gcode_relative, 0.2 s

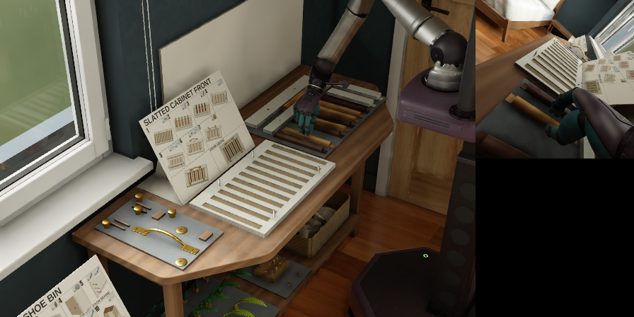R 504 39 47, 0 3 -100, 0 100 3, 22, tips 15 28 124, 24 65 125, 6 65 125, -10 40 66, -21 39 60. Base. Camera -543 1997 1382, 48 -69 -55, -83 -56 -1

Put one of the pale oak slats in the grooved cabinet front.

G91 G1 X-1.3 Y2.4 Z-8.7 A0.0 B0.0 C0.0 S22.1
